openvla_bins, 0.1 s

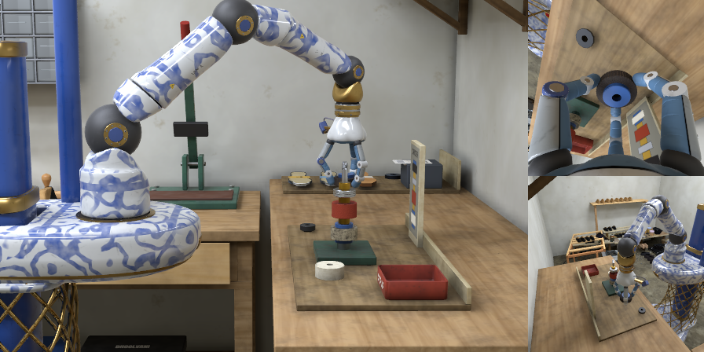R 192 8 1904, 0 99 16, 100 0 5, 52, tips 0 -34 146, 31 17 146, -29 17 146. Base. Camera 457, 0 -99 -16

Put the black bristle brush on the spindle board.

128 145 134 128 128 128 68 128 128 128 128 128 128 128 128 128 128 128 128
